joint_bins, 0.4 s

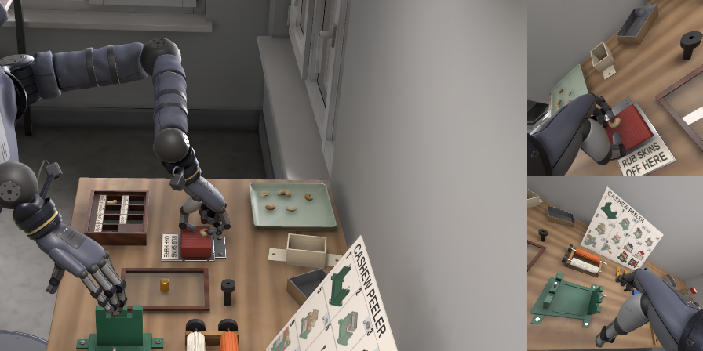R joints 63 70 -27 107 73 -96 25, 503 -404 215, 0 0 -100, 100 0 0, 96, tips 15 -12 123, 21 106 124, 4 106 125, -13 107 122, -28 104 102. L joints 101 26 -106 99 72 -78 94, 557 76 32, -18 -6 -98, -93 -30 19, 15, tips 17 -26 106, 17 -68 107, 6 -44 70, -10 -41 62, -22 -40 57. Torso joints 554. Base. Camera 988 -1451 1121, -17 85 -51, 97 23 6

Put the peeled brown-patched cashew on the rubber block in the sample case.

128 128 128 128 128 128 128 255 128 128 128 128 128 128 128 128 128 128 128 128 128 128 128 138 132 130 140 121 121 135 41 128 128 128 128 128 128 128 128 129 128 128 130 128 128 129 128 128 128 128
